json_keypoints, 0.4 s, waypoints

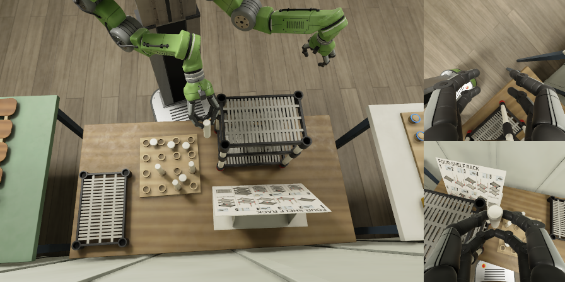R 487 -16 413, 65 1 -76, 1 -100 0, 19, tips 18 -16 146, 18 19 146, -18 5 142, -18 -5 142. L 307 533 317, -13 24 -96, 87 49 0, 52, tips 18 34 147, 18 -34 146, -18 -34 146, -18 34 147. Base. Camera 844 -131 1266, -31 12 -94, 32 95 2
{"right": {"points": [409.1, -16.7, 504.3, 487.0, 3.7, 413.2, 487.4, -35.1, 413.2], "thumb": [18.3, -15.9, 146.4], "index": [18.4, 18.9, 146.3], "middle": [-18.4, 5.4, 142.3], "ring": [-18.4, -5.5, 142.0]}, "left": {"points": [322.7, 504.4, 432.2, 338.2, 550.4, 316.7, 275.6, 515.6, 316.7], "thumb": [18.4, 33.9, 146.7], "index": [18.4, -33.8, 146.5], "middle": [-18.4, -33.8, 146.5], "ring": [-18.4, 33.7, 146.5]}, "base": [0.0, 0.0, 0.000]}

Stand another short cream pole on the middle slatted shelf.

{"right": {"points": [448.3, 44.9, 559.1, 523.2, 69.5, 467.9, 527.2, 46.2, 467.9], "thumb": [18.2, 1.6, 138.9], "index": [19.4, -6.6, 135.3], "middle": [-18.4, -6.1, 136.3], "ring": [-18.4, 6.1, 136.5]}, "left": {"points": [322.7, 504.7, 432.0, 338.3, 550.6, 316.6, 275.6, 515.8, 316.5], "thumb": [18.4, 33.5, 146.2], "index": [18.4, -34.0, 146.2], "middle": [-18.4, -34.0, 146.2], "ring": [-18.4, 33.9, 146.2]}, "base": [0.0, 0.1, 0.000]}
